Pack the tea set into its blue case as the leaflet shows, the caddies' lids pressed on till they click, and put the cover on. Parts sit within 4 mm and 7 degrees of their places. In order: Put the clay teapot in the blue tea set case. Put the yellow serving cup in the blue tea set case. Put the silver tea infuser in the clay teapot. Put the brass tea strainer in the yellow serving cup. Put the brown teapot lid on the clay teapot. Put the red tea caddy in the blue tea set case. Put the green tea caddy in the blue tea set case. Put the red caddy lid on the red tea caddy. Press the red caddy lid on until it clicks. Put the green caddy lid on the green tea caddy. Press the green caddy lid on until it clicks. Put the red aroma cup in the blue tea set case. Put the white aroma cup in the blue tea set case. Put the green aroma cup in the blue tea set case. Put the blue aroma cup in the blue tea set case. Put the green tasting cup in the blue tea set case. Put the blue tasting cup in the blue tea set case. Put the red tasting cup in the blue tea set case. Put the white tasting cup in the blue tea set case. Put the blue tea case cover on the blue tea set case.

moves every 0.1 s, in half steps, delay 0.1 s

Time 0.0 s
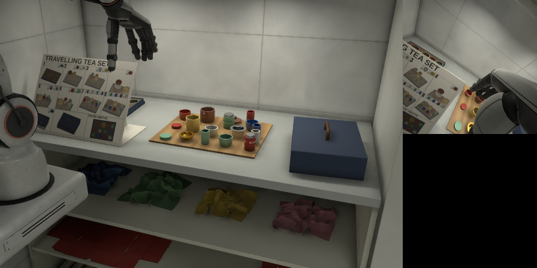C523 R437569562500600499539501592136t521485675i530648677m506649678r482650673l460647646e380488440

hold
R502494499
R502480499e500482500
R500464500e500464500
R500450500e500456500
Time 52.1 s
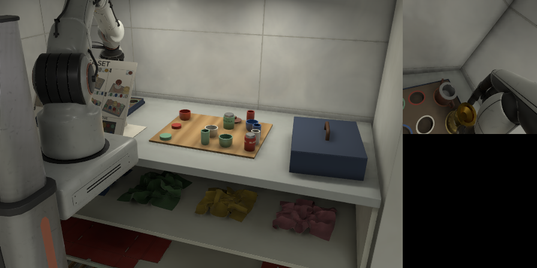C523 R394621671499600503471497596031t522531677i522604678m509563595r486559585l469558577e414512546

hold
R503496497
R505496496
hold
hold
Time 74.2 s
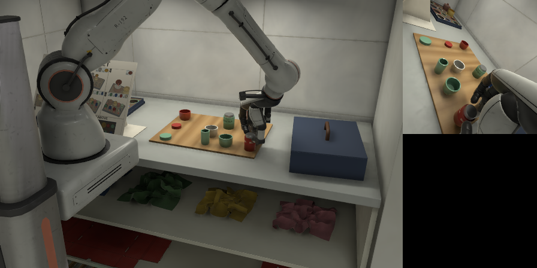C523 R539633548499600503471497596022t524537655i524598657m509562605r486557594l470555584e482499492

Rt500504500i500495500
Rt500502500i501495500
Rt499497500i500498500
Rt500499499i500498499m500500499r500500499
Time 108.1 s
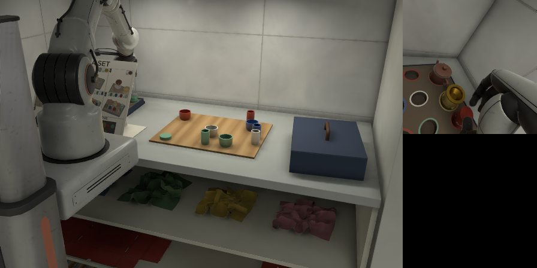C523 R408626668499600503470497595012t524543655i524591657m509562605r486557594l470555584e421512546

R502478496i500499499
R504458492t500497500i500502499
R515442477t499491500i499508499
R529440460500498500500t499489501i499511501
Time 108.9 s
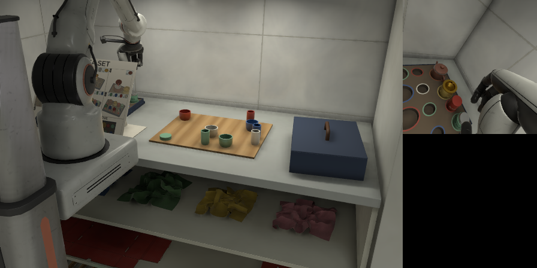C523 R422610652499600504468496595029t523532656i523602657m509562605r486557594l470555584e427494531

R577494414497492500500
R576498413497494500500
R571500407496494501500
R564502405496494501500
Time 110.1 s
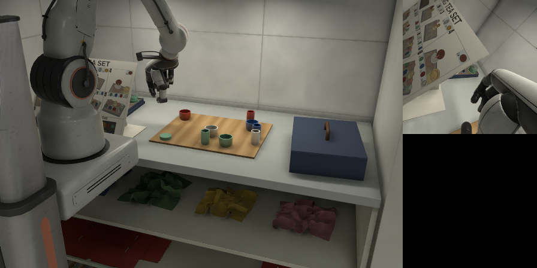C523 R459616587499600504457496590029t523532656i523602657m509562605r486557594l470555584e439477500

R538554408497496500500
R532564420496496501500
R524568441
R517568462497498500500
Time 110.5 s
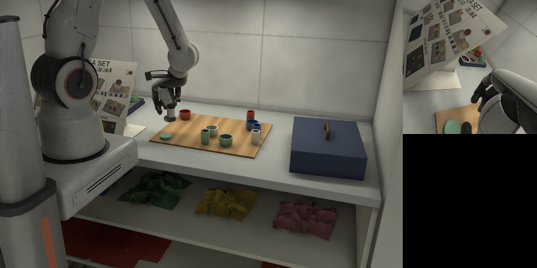C523 R465627573498600504455496589029t523532656i523602657m509562605r486557594l470555584e447479500

R507556481
R501538492
R500518497
hold
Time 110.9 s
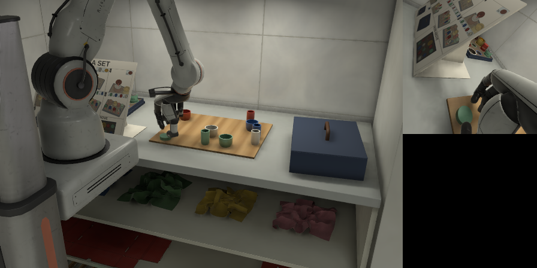C523 R466637570498600503455497589029t523532656i523602657m509562605r486557594l470555584e452483505

R500498497
hold
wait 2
R499500498
R497500500
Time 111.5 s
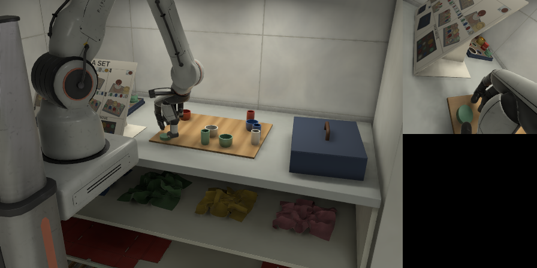C523 R466637570498600503455497589029t523532656i523602657m509562605r486557594l470555584e452483505

hold
hold
hold
R500506500
R498512501
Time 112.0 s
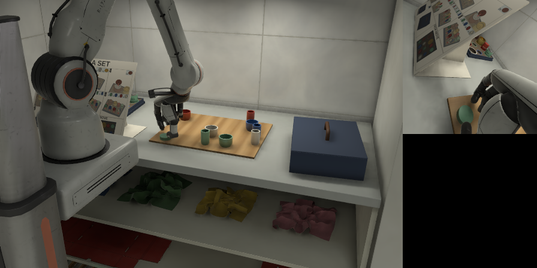C523 R466637570498600503455497589029t523532656i523602657m509562605r486557594l470555584e452484505

R498518501
R500520503
R500518500
R500512500
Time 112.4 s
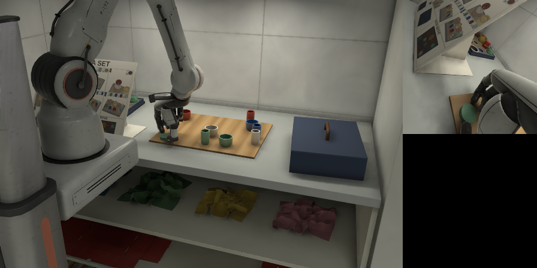C523 R466641571498600502455497589029t523532655i523602657m509562605r486557594l470555584e455486508

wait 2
R499502498t500499501
R499498498t500506500i500497499
Rt501508500i501495500
hold
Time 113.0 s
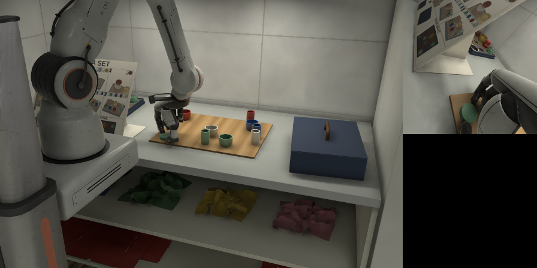C523 R466641571498600502455497589023t524536655i524599656m509562605r486557594l470555584e454486508

Ri501495500
Rt500500499i500498499r500500499l500500499
Ri500497498m500500496r500501496l501501497
Rt500501499r500500496l501501496
Rt500504499i500497499m500500495r500500496l501501496
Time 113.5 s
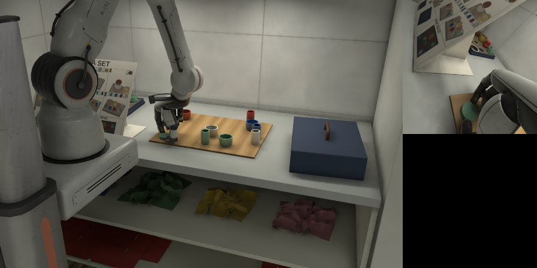C523 R466642571498600503455497589022t524536655i524597656m509562602r486557590l470556582e455486508

Rm500500495r500500496l500500497
Rr500501496l500501497
Rm500500496l500501497
R500496497m500501497r499501498
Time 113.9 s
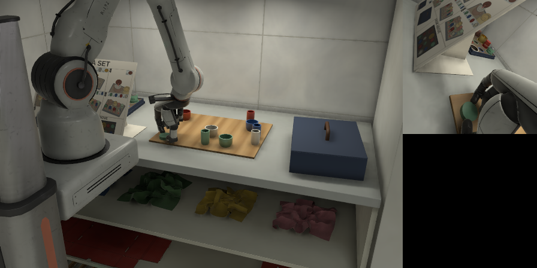C523 R466642571498600503455497589021t524537655i524597656m509562596r486558586l470557577e455486508

R499482498r499502498
R498468504
R490466529
R484474558
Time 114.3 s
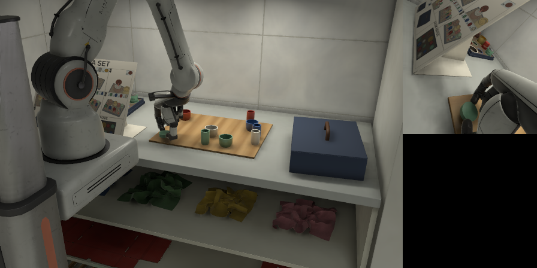C523 R465637572498600503455497589022t524537655i524597656m509563594r486559584l469558576e451484506

R487482584
R496484598
R502486605
R507486604
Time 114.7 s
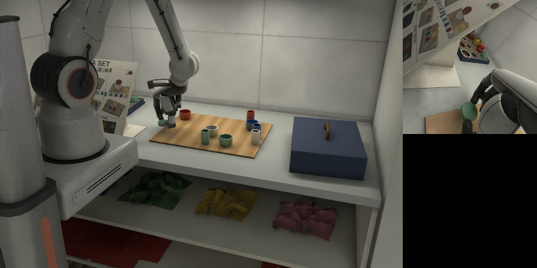C523 R464633594498600501455498589021t524537655i524597656m509563594r486559584l469558576e449487514

R507486604
R503484602
R491484601
R479484599
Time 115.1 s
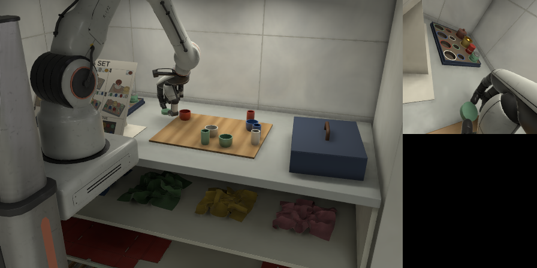C523 R464631614498600501454498589021t524537655i524597656m509563594r486559584l469558576e449495524

R460484596
R444484586
R428484576
R420484567
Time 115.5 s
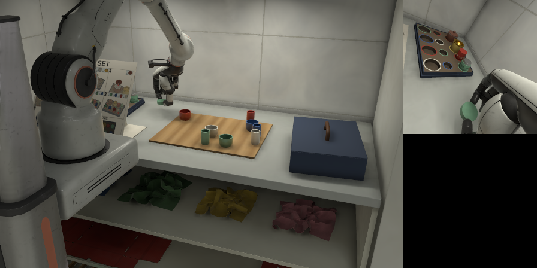C523 R452628637498600501454498589021t524537655i524597656m509563594r486559584l469558576e443500533

R414484562
R411486559
R414488559
R422486560
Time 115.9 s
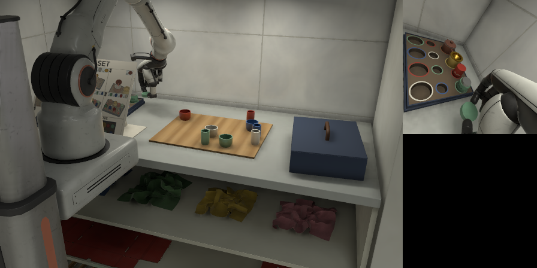C523 R434626651499600501455498589021t524537655i524597656m509563594r486559584l469558576e435504539

R435488557
R452492551
R471502537
R487508522
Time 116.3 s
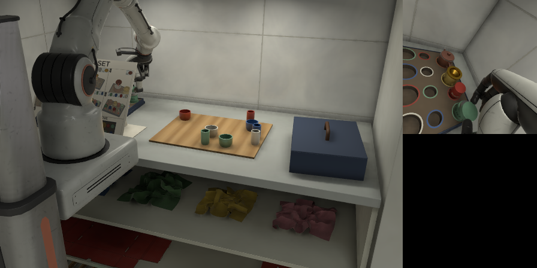C523 R423624661499600502455498589021t524537655i524597656m509563594r486559584l469558576e430510544

R496506508
R500500500
hold
hold
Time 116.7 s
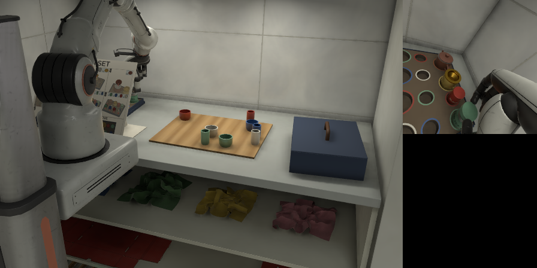C523 R422626663499600502455497589021t524537655i524597656m509563594r486559584l469558576e429512545

hold
hold
hold
R503496497
hold
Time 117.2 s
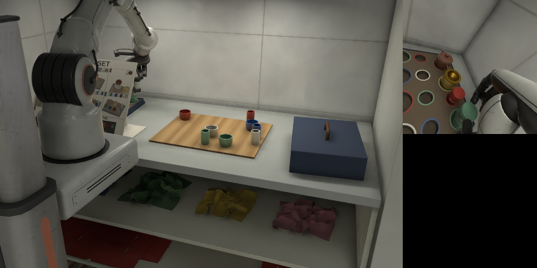C523 R422626663499600503455497589021t524537655i524597656m509563594r486559584l469558576e430511545

hold
hold
R502504499
R503510500
R503516497
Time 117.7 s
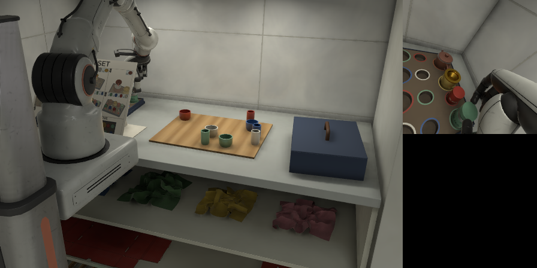C523 R422627664499600503455497589021t524537655i524597656m509563594r486559584l469558576e430512545

R503516497
R500514497
R500508497t500502499i500498499
Rt500501500i500499500
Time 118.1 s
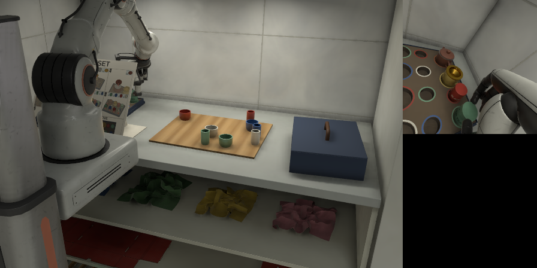C523 R422631663499600503455497589022t524537654i524597656m509563594r486559584l469558576e430514546

Rt500499500i500501500
Rt500499500i500501500
Rt500498500i500502500
Rt500497500i500502500
Rt499496500i499503501
Rt499497501m500499504r500500503l500499502
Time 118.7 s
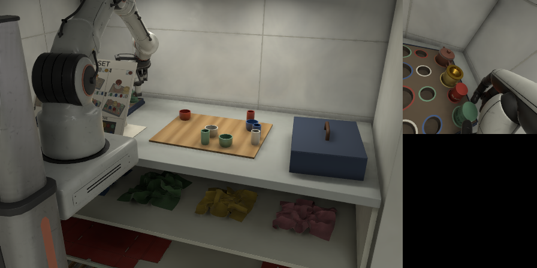C523 R422630663499600503455497589026t523534655i524600656m509563594r486559584l469558576e430514546

Rm500499507r500501504l501498504
Rt500499501m500500508r500501505l501498504
R502494499m500500506r500500503l501498504
R499482498r500500503l500500502
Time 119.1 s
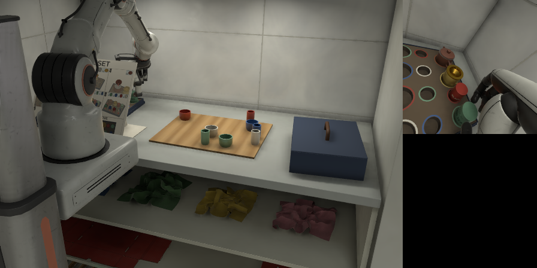C523 R422630664499600503455497589029t523531656i523602657m509562603r486560589l470555581e430514546

R497470497m500500502r500499502l501500503
R497476497r500499502
hold
Rr500499502l500500501
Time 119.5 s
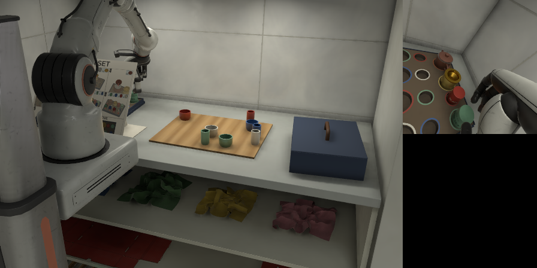C523 R422627664499600503455497589029t523531656i523602657m509562605r486559592l470555584e430512545

hold
Rt501502499i501497499r500499502
Rt501508499i501492499r500499501
Rt501511499i501489499
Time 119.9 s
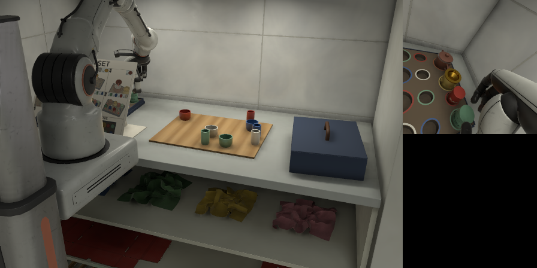C523 R422627664499600503455497589025t524534655i524598657m509562605r486557594l470555585e430512545

Rt501510500i501488500
Rt501509500i501495500
Rt500506500i500496500
Rt500496499i501498499m500500499r500500499l500501499
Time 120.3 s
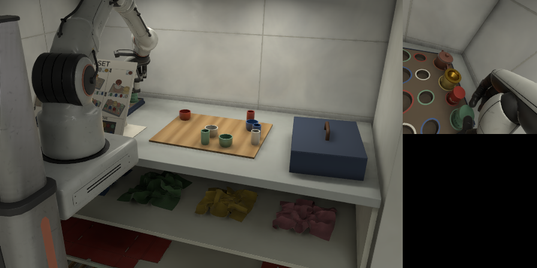C523 R422627664499600503455497589007t524547655i525588657m509562605r486557594l470555585e430512545

Rt500495500i500498500m500500501r500500499l500501500
Rt500501500r499500500
Rt500503500i500499500m499500500r500500499l501500500
Rt500505499i500497499m500500496r500501496l501500497
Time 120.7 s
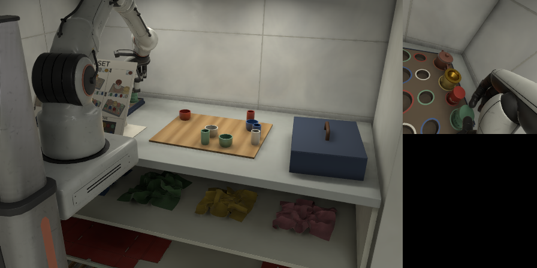C523 R422627664499600503455497589008t524545655i525586656m509562605r486557593l470556584e430512545

Rt500501500i500499500m499500500r500500501l501500500
Rt500502499i500498499m500500499r500500499l500500499
Rt500501500i500501500m500500503r500500502l500500502
Rr500500501
Ri500501501
hold
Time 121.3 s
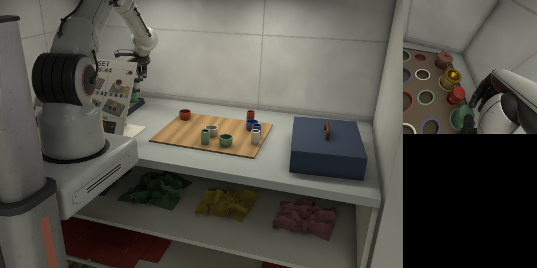C523 R422627664499600503455497589005t525547654i525586657m509561606r486557594l470556585e430512545

hold
R503502497
R503506497
R502506499
R500504497
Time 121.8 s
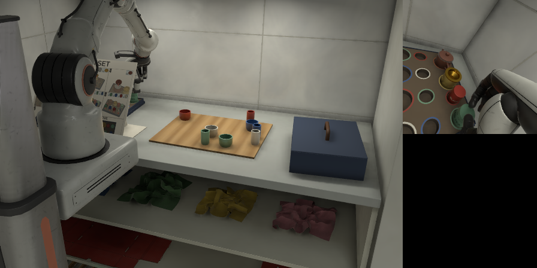C523 R422628664499600503455497589005t525547654i526586656m509561606r486557594l470556585e430513546

R500504497
R500506497
R500508497i499500500
R502510496t500500501
R502512496
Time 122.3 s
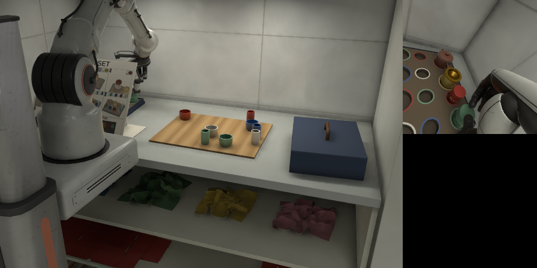C523 R422628664499600503455497589005t524547654i525586656m509561606r486557594l470556585e430513546

R502514496
R500514497i499501502
R502516496
R500516494
Rt500501501i500500501m500500499
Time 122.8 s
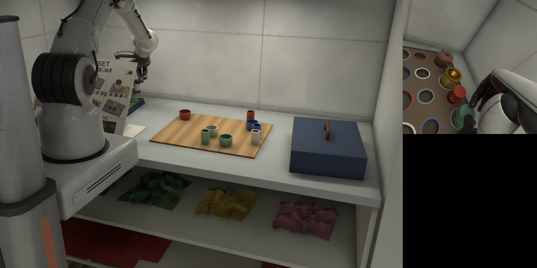C523 R422628664499600503455497589005t525547654i525586656m509561606r486557594l470556585e430513546

R500508494
R500498494t500498501i500503501
R502492496t500496501i499504501m500500501
R500486497t500495500i499504500
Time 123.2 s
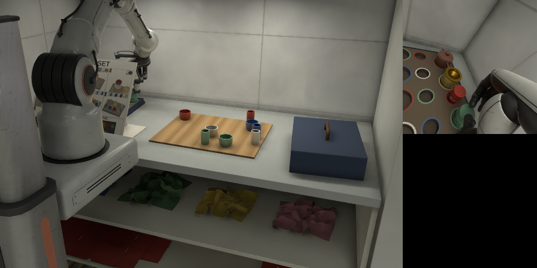C523 R422628664499600502455497589009t525545655i525589657m509561605r486557594l470556585e430513546

hold
Rt500499500
hold
hold
R502480496
